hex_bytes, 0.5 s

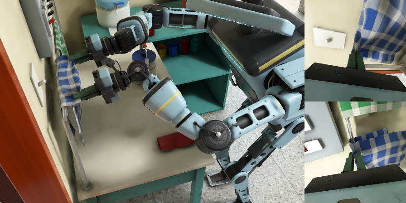R -313 648 908, -94 21 -28, 20 98 6, 10. L -257 649 708, -94 22 -28, 20 98 7, 2. Base. Camera 1145, -2 69 72, 100 3 0

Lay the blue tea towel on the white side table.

801805772800800800ED97FE803772800800800F6C800800800
